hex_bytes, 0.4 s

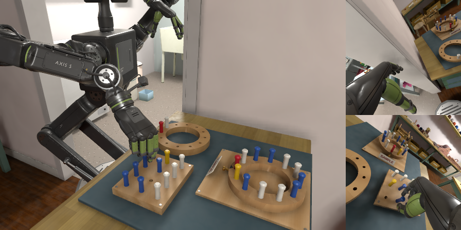R -75 376 540, -1 100 0, 76 1 -65, 11, tips 15 29 124, 15 66 125, 6 43 74, -10 40 66, -21 39 60. L -29 132 1052, 0 100 0, -96 0 26, 96, tips 15 12 123, 21 -106 124, 4 -106 125, -13 -107 122, -28 -104 102. Camera 441, 0 43 90, 100 0 0

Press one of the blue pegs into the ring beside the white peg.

7FA80C81A800800800F1B8008358008047C5802800800800800800800800800800800800800800800800000800800800800800800800800800800800800800800800
